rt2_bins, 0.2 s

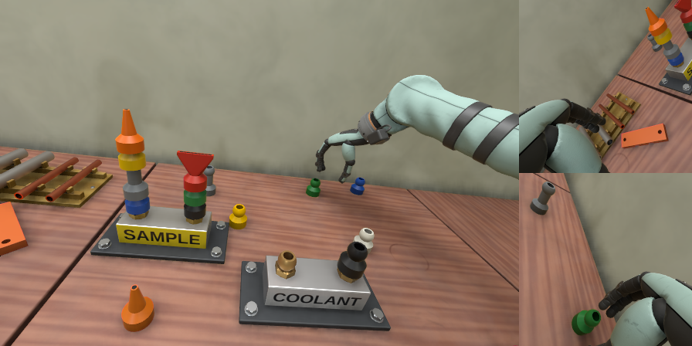R 716 -355 83, 0 0 -100, 93 36 0, 46, tips 13 10 105, 18 68 106, 4 68 105. L 598 280 204, 0 0 -100, -91 42 0, 81, tips 13 10 103, 18 -89 104, 3 -90 105. Base. Camera 317 -32 304, 83 -32 -46, -29 -95 13

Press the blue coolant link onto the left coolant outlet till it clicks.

0 128 128 128 128 128 128 112 128 128 128 128 128 128 128 128 128 128 128 128 128 128 128 0 128 128 128 128 128 128 128 128 128 137 106 136
